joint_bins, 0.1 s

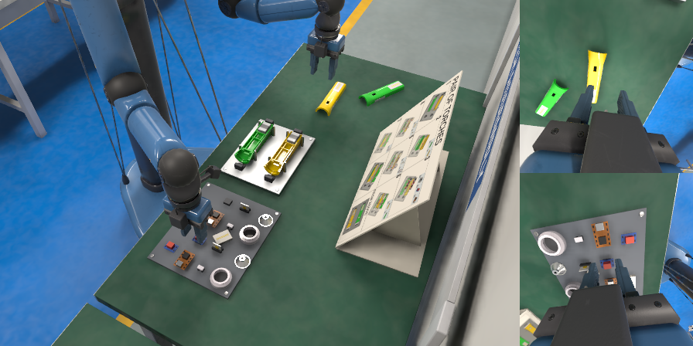R joints 26 13 89 0 -102 58, 472 -403 54, 0 0 -100, -99 -11 0, 33. L joints 1 5 108 0 -113 -86, 455 224 101, 0 0 -100, -100 -9 0, 46. Torso joints 717. Base. Camera 943 -802 940, -38 54 -75, 83 56 -2

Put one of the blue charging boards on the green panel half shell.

127 127 126 128 130 131 89 128 128 128 128 128 128 124 128 128 128 128
